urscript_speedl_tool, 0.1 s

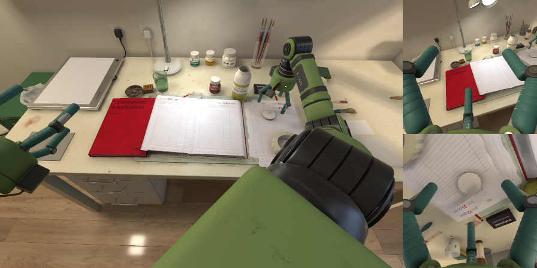R 289 518 540, -1 100 0, -99 -1 16, 102. L -263 238 235, 25 7 97, 92 -33 -21, 102. Camera 605, 0 80 60, 100 0 0

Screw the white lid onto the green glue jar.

speedl(in_tool([0.000, 0.000, 0.000, 0.00, 0.00, 0.00]), a=5) # right
rq_move(0) # right
speedl(in_tool([0.000, 0.000, 0.000, 0.00, 0.00, 0.00]), a=5) # left
rq_move(0) # left
